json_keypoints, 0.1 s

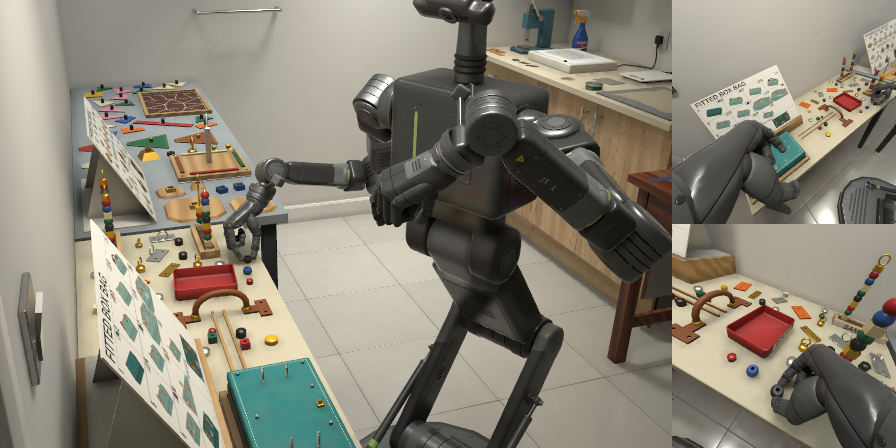R 251 -435 19, 14 37 -92, 94 -35 0, 7, tips 15 28 124, 16 57 125, 7 43 71, -10 40 63, -21 39 57. L 429 202 375, -27 -28 -92, -76 65 2, 29, tips 15 -16 124, 15 -78 125, 6 -44 74, -10 -41 66, -22 -39 59. Base. Camera 1232 872 826, -64 -65 -41, -71 70 1
{"right": {"points": [234.3, -479.7, 129.3, 238.1, -430.6, 19.0, 263.8, -440.2, 19.0], "thumb": [14.8, 27.8, 124.2], "index": [15.9, 57.2, 125.1], "middle": [6.6, 43.4, 71.2], "ring": [-9.7, 39.9, 63.0], "little": [-20.9, 39.4, 56.8]}, "left": {"points": [461.4, 235.8, 485.7, 410.2, 218.2, 375.9, 447.4, 186.0, 374.7], "thumb": [15.0, -16.3, 124.4], "index": [14.9, -77.6, 125.3], "middle": [6.2, -43.6, 74.1], "ring": [-10.0, -40.7, 65.6], "little": [-21.7, -38.6, 59.3]}, "base": [0.0, 0.0, 0.000]}

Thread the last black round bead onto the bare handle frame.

{"right": {"points": [227.6, -493.5, 152.8, 234.9, -445.8, 42.5, 253.7, -452.8, 42.5], "thumb": [16.3, 43.0, 120.4], "index": [17.9, 44.3, 121.1], "middle": [6.6, 43.4, 69.0], "ring": [-9.7, 40.0, 60.8], "little": [-20.4, 40.4, 55.3]}, "left": {"points": [461.4, 235.7, 485.8, 410.1, 218.3, 375.9, 447.6, 185.9, 374.7], "thumb": [15.1, -15.9, 124.4], "index": [15.0, -77.5, 125.3], "middle": [6.1, -43.5, 73.7], "ring": [-10.0, -40.6, 65.2], "little": [-21.5, -38.6, 59.3]}}
